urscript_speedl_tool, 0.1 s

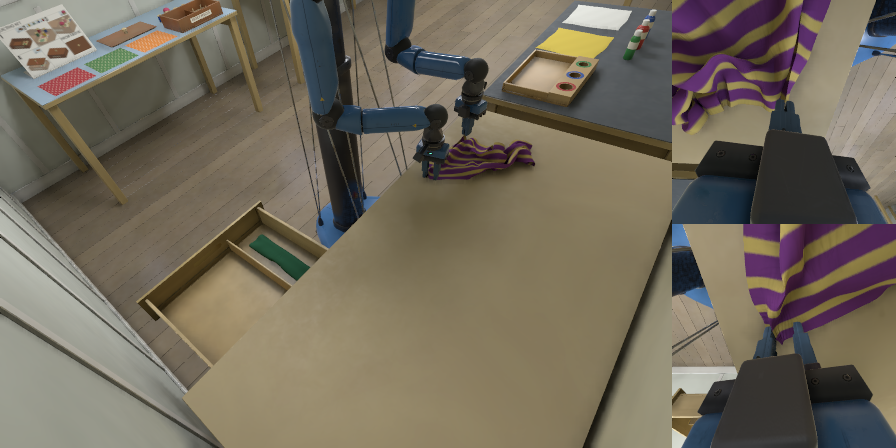R 212 885 992, 0 100 0, 87 0 -49, 27. L 364 842 1156, 0 100 0, -67 0 74, 2. Base. Camera 1698, -9 74 67, 99 13 0

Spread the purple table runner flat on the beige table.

speedl(in_tool([-0.001, 0.020, 0.000, 0.00, 0.00, 0.00]), a=5) # right
rq_move(208) # right
speedl(in_tool([0.000, 0.000, 0.000, 0.00, 0.00, 0.00]), a=5) # left
rq_move(255) # left
set_base([0.000, 0.000, 0.00])
